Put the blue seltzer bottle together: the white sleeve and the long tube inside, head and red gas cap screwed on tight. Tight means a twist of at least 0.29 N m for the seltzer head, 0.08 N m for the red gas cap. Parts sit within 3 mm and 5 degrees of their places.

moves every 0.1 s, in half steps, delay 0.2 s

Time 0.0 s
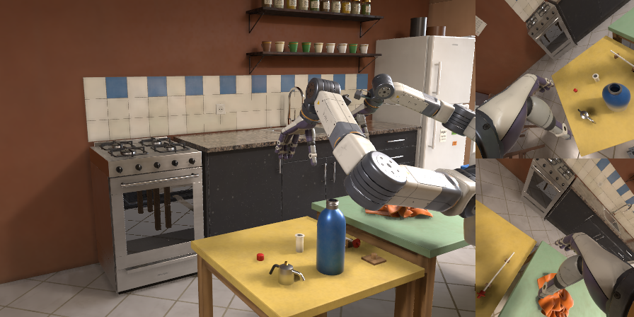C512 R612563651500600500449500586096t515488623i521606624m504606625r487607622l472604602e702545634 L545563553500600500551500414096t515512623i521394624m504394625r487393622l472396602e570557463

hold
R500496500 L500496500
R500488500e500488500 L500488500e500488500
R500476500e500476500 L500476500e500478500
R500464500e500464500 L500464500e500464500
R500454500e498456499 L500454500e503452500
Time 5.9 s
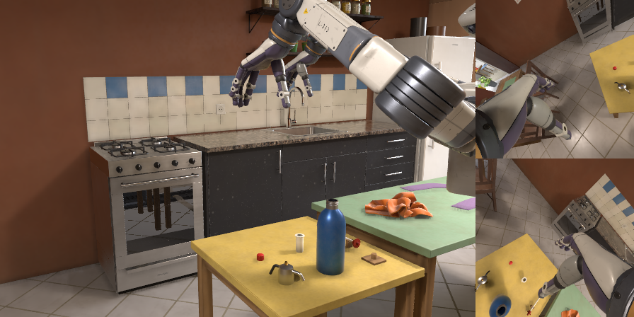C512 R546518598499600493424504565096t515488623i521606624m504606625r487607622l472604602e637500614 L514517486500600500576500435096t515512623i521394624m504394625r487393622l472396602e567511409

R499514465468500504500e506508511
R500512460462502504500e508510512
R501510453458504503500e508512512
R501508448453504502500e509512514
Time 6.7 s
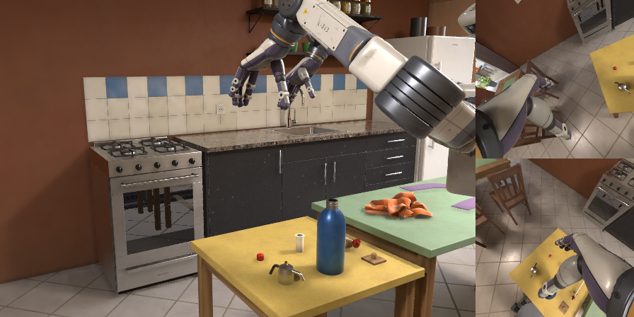C512 R545521578494583444426533558096t515488623i521606624m504606625r487607622l472604602e640504619 L514517486500600500576500435096t515512623i521394624m504394625r487393622l472396602e567511409

R510474443430512489500e514518517
R512464447427514487500e515518519
R512456452422518483500e519520521
R512446462416520477500e514522520
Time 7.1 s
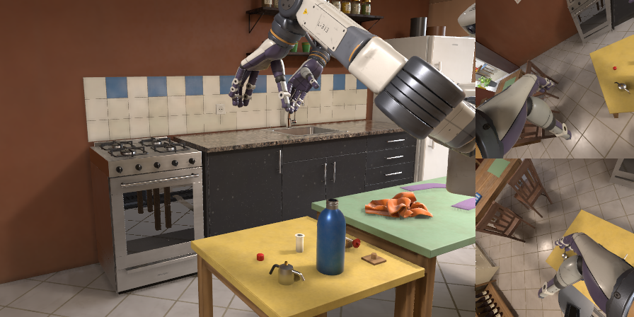C512 R547516565492550414432561542096t515488623i521606624m504606625r487607622l472604602e642507622 L514517486500600500576500435096t515512623i521394624m504394625r487393622l472396602e567511409

R509438471413520472500e517524520
R507434485411518468500e517524520
R504430498409518461500e520524520
R500428516406520456500e520524520
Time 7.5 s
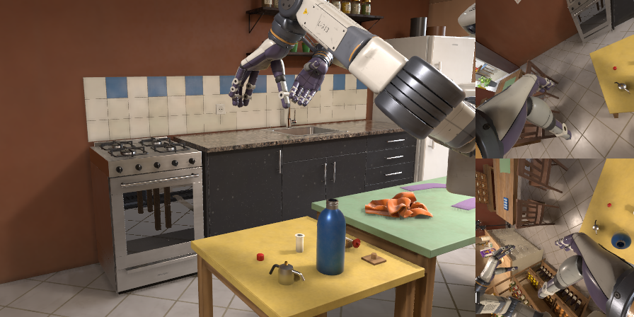C512 R548503557482498402448585507096t515488623i521606624m504606625r487607622l472604602e646511626 L514517486500600500576500435096t515512623i521394624m504394625r487393622l472396602e567511409

R495432530404518451500e524528521
R492438546403516447500e523526520
R486448559402514442500e521526518
R484460571401512437500e525528519
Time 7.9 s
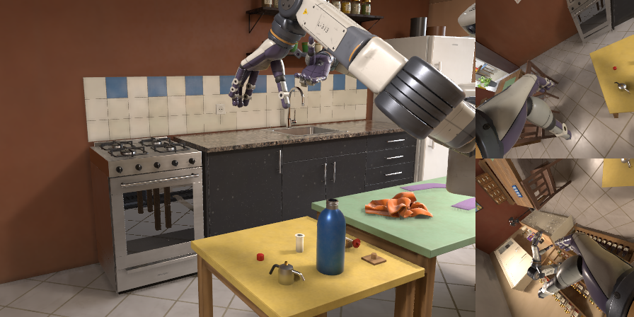C512 R547487562461448424473585455096t515488623i521606624m504606625r487607622l472604602e650516630 L514517486500600500576500435096t515512623i521394624m504394625r487393622l472396602e567511409

R480474581399508436500e524528518
R476492588396506434500e527528518
R475510592396504431500e525530517
R475528592396502428500e528528516
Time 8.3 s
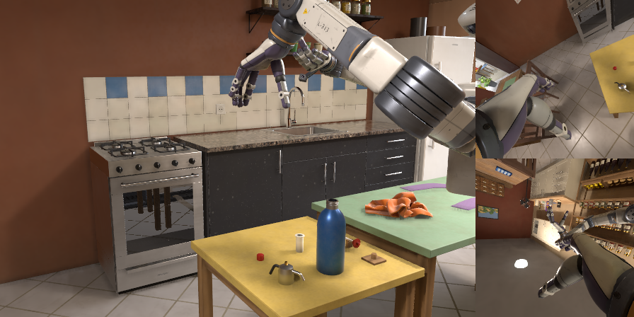C512 R543479578430434471497543410096t515488623i521606624m504606625r487607622l472604602e655521634 L514517486500600500576500435096t515512623i521394624m504394625r487393622l472396602e567511409

R479544588397498429500e529524515
R483560581394496429500e532526515
R489574570396494431500e528530514
R494580561396494431500e529528512
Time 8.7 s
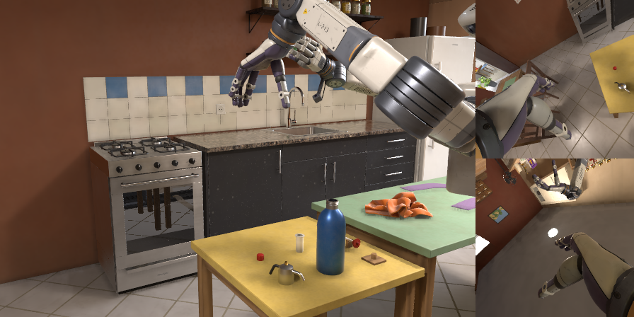C512 R537487597405470508500472404096t515488623i521606624m504606625r487607622l472604602e661525637 L514517486500600500576500435096t515512623i521394624m504394625r487393622l472396602e567511409

R499582552399494433500e528522511 Le497504500
R501574548403498434500
R502546552415504436500e513506503
R502506555434508445500e500488500
